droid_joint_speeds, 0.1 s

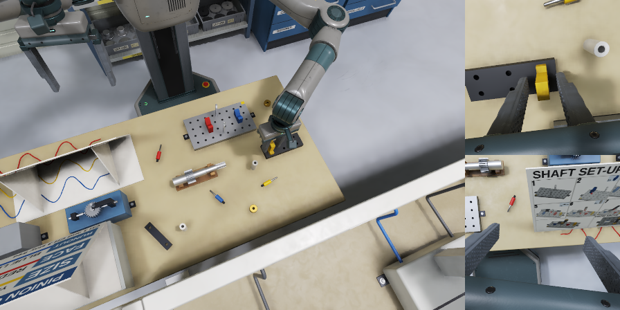R joints 121 59 -80 133 -67 105 -91, 427 -296 352, 24 -6 -97, -23 -97 0, 128. L joints 82 33 -87 88 -97 89 -125, 667 186 49, 0 1 -100, -2 -100 -1, 42. Torso joints 654. Camera 960 -148 942, -32 20 -93, 40 92 6

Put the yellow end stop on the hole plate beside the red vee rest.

[0.00, 0.00, 0.00, 0.00, 0.00, 0.00, 0.00, 0.00, -0.02, 0.02, 0.03, -0.02, 0.02, -0.05, -0.04, 0.98, -0.001]
